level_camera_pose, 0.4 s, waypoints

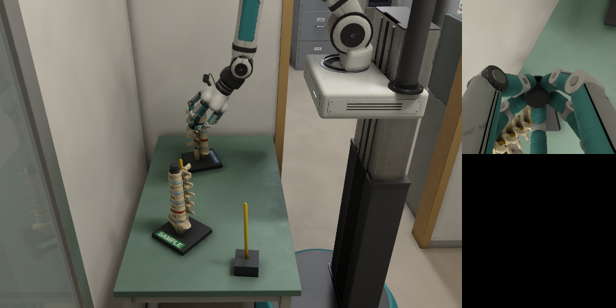R -118 640 1282, -60 80 4, 72 56 -40, 21, tips 0 -20 146, 17 -6 147, 10 14 146, -11 15 147, -19 -7 146. Base. Camera 1679, 0 51 86, 100 0 0
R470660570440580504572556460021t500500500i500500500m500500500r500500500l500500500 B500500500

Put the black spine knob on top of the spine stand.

R460637602454587515566545441006t500507496i487505493m493490494r508489493l512504494
